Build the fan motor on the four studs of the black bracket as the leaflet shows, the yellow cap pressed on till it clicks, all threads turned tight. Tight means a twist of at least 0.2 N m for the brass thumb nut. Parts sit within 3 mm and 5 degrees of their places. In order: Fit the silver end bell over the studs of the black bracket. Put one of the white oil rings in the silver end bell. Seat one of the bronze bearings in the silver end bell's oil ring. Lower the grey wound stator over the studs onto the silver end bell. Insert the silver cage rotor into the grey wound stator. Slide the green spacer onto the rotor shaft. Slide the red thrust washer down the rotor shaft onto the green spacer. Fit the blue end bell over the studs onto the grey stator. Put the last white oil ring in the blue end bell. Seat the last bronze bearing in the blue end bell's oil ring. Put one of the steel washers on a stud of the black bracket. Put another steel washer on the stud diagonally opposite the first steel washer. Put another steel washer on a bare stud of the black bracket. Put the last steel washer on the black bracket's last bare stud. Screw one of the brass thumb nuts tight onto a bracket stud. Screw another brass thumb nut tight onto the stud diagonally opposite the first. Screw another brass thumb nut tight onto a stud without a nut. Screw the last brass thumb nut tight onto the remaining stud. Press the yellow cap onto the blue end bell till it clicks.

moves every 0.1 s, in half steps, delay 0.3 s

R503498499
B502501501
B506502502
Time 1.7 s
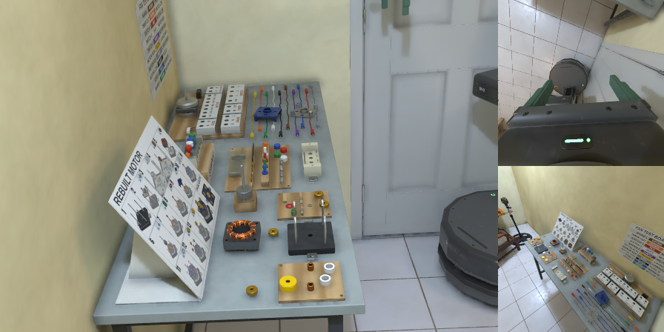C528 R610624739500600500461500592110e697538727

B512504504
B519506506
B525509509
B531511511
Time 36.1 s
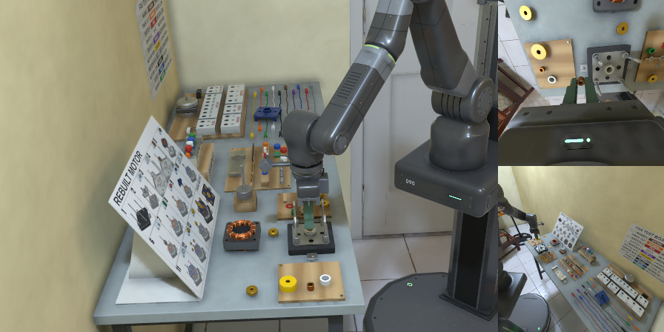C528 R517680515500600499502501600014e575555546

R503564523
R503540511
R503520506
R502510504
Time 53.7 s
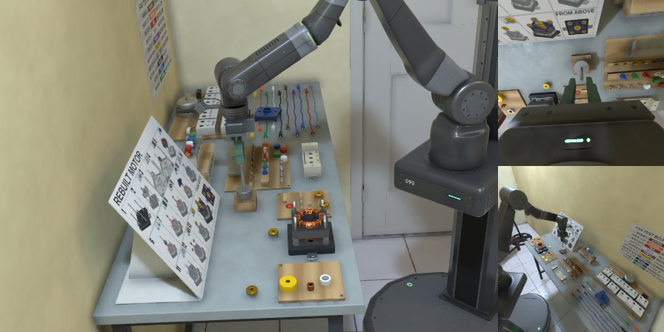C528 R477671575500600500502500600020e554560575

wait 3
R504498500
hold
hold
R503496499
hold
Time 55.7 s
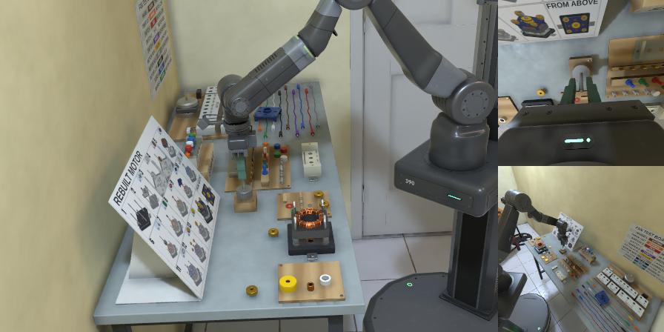C528 R478683576500600500502500600020e549564574

hold
hold
hold
hold
hold
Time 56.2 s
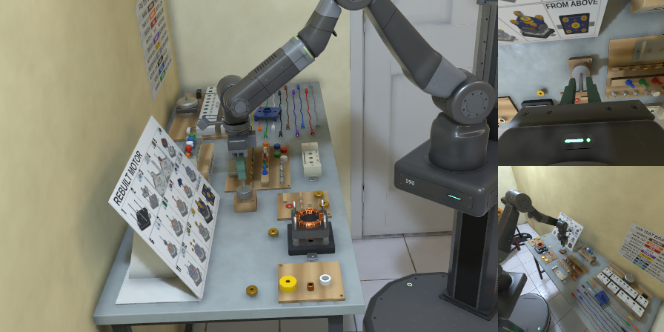C528 R477683576500600500502500600019e549564574

hold
R503476499
R504452498
R507438495
R517438487
R535446465
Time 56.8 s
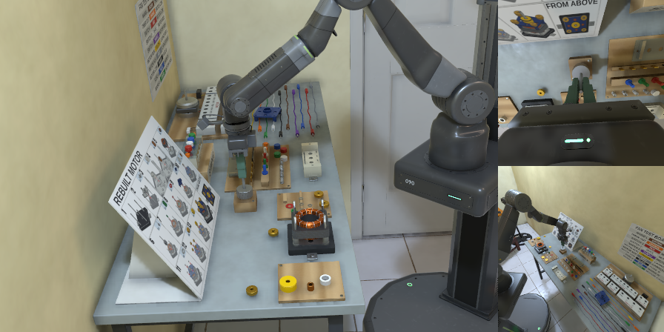C528 R478681576500600500502500600008e550564574

R555456442
R565460432
R566460430
R566462430
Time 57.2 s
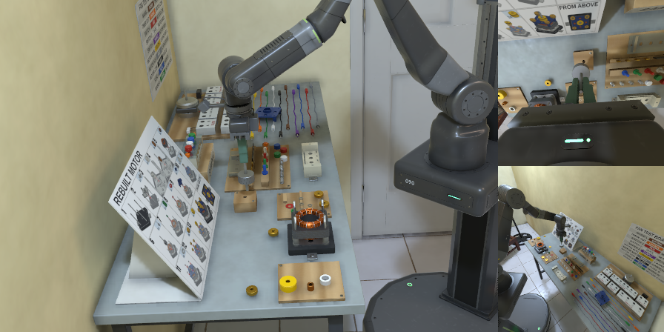C528 R481669572500600500502500600008e558557573

R566464430
R569468429
R570476428
R570486428
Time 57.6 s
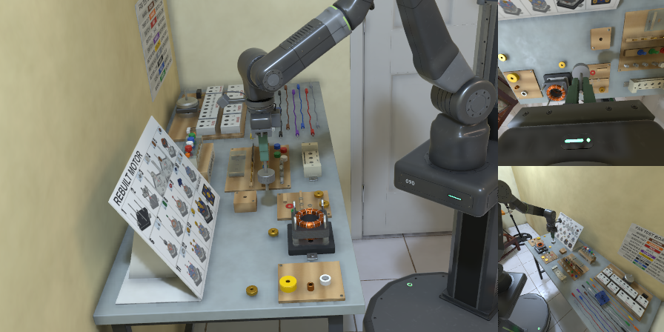C528 R495661556500600500502500600008e571550569

R565494432
R550510450
R532524470
R513530486
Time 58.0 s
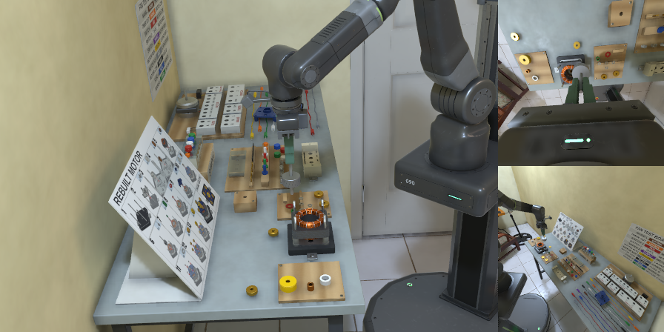C528 R511656540500600500502500600008e583545565

R504526498
R502518501
R502508501
hold
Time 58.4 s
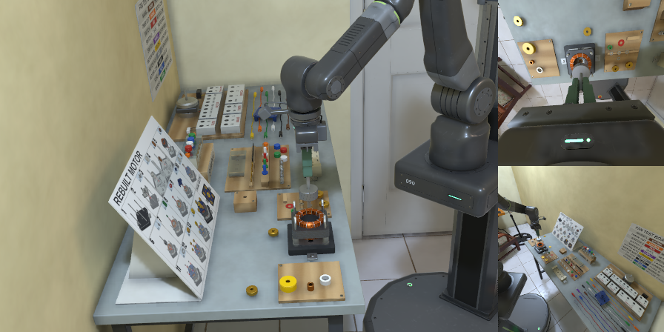C528 R518661532500600500502500600008e585545561

hold
hold
hold
hold
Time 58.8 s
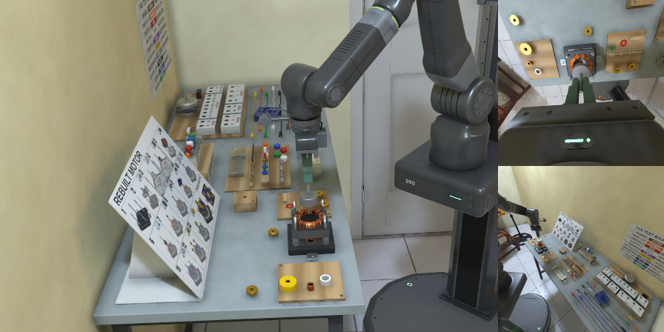C528 R518664532500600500502500600008e584546560

R501498503
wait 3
R503518502
R503538502
R502546501
R502540501499500497500
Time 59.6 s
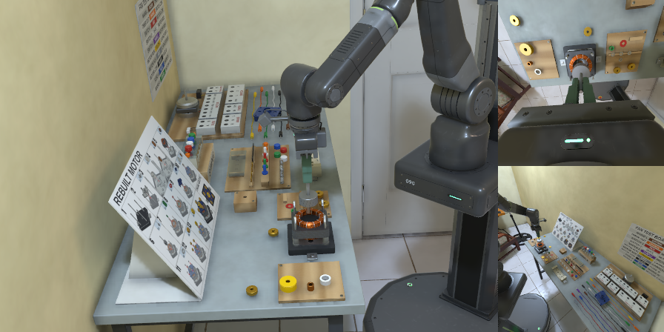C528 R518664532500600500502500600008e583546560

R502530501
R502516501
R503506502
hold
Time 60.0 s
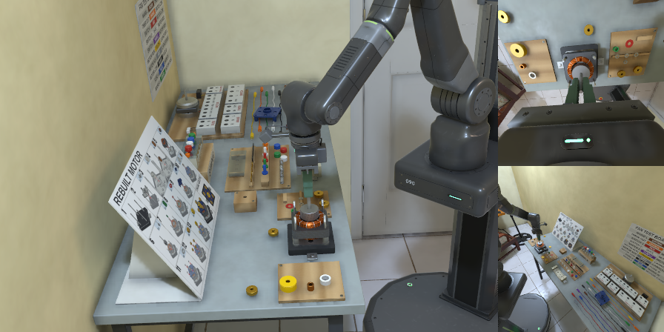C528 R518674532501600500502500600008e578549557

hold
R503514499
R503530499
R502528501
R503516502500500500500
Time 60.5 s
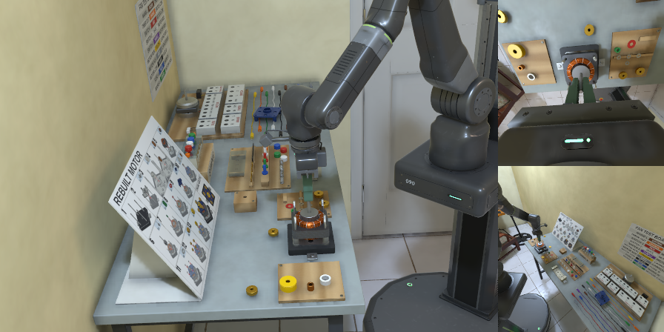C528 R518676532501600500502500600008e577550556

R503504502
hold
hold
R502498501500500500500
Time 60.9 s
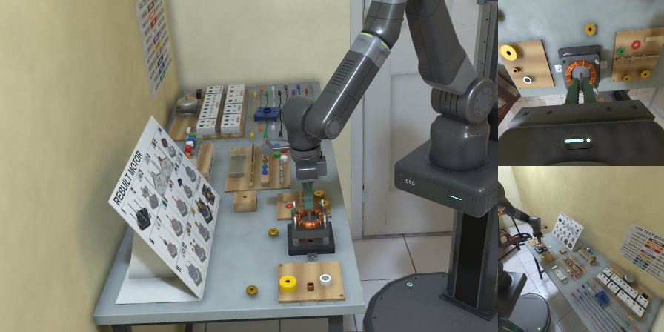C528 R518682532501600500502500600008e574553554

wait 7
R502498501500500500510
R502498501500500500506
hold
hold
hold
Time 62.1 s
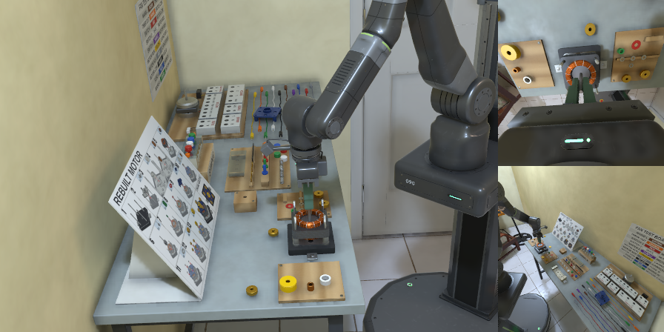C528 R518682532501600500502500600008e574553554

hold
hold
hold
R502478501
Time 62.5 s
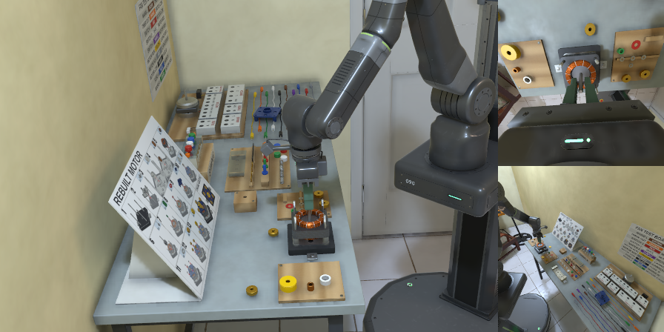C528 R518682532501600500502500600014e574553554

R502458504500500500509
R500446512500498500500
R495450525500496500500
R485478554500492500500
R475512578500490500500
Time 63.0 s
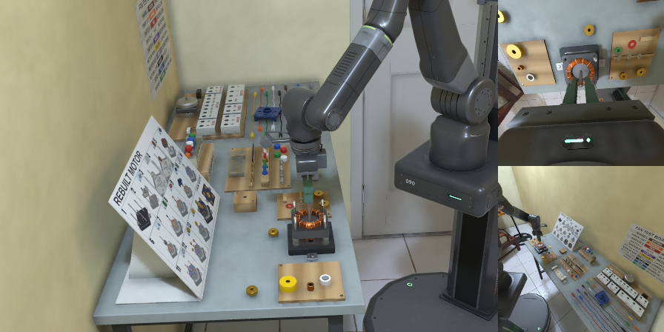C528 R518676532501600500502500600014e576551555

R476548581500490500500
R481572568502490501500
R485584554502492501500
R488582544501494503500
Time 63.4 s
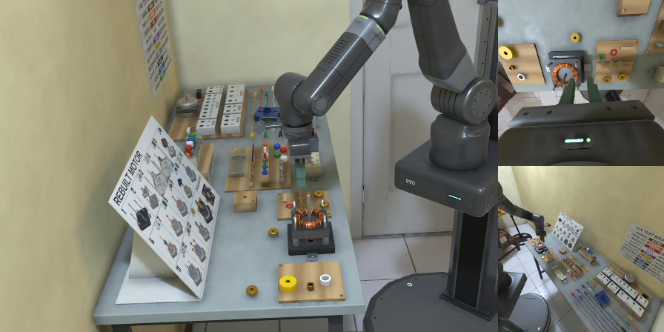C528 R513674545501600499496501600023e577548562

R491564532499496502500
R496540519500498500500
R498520511
R501506505
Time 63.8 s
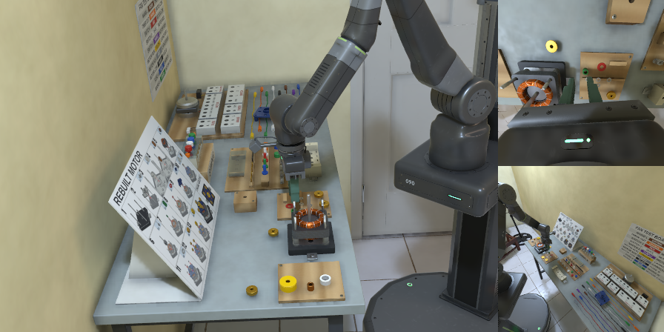C528 R510692557500600500490500600023e563556562

hold
hold
R503500499
hold
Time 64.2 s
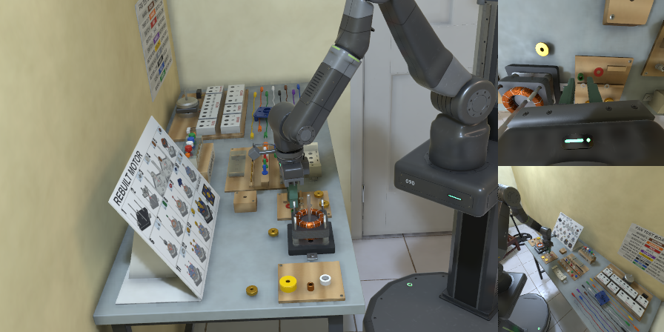C528 R509696559500600500490500599023e559559562

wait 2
R503512499
R503526499
R503526499
R504518500
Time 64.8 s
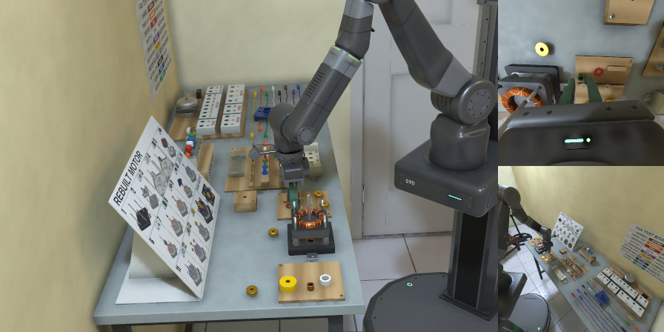C528 R509696559500600500490500599023e559559562

R503508502
R502500501
hold
R503498499500498500486
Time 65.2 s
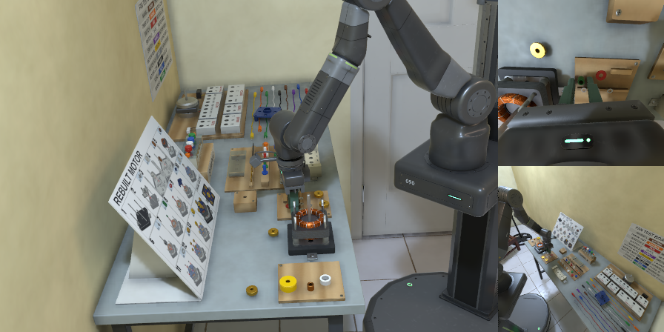C528 R509702559500600500490500599023e555563560

hold
hold
hold
hold
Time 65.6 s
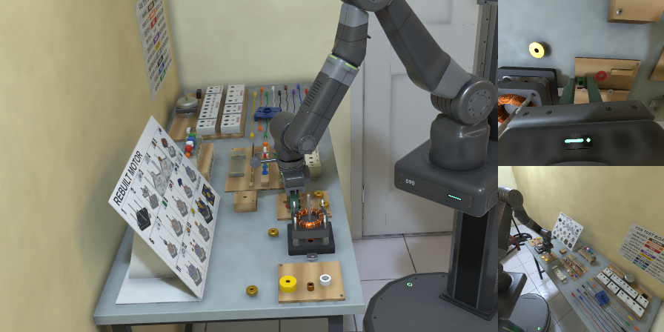C528 R510702559500600500489500599023e555563560

hold
R502498501499500502495
R502498501499500502504
hold
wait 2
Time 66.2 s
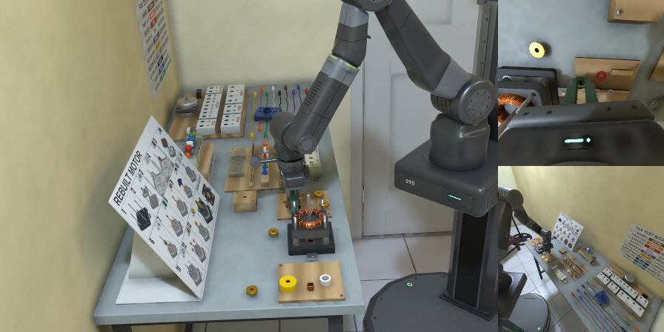C528 R509702559500600500489500599013e555563560

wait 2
R503478499
R504456498
R507438488500502500500
R510428476500504500500
R513420466500506500500
